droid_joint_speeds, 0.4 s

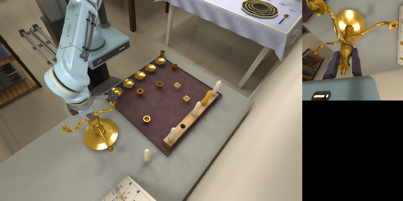R joints 14 50 -35 66 -127 -85 -95, 603 -327 185, 0 1 -100, 95 -31 0, 31. Torso joints 480. Camera 942 -390 684, -39 42 -82, 72 70 2

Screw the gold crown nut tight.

[-0.08, 0.06, -0.29, 0.04, 0.27, -0.07, 1.83, 0.98, 0.000]
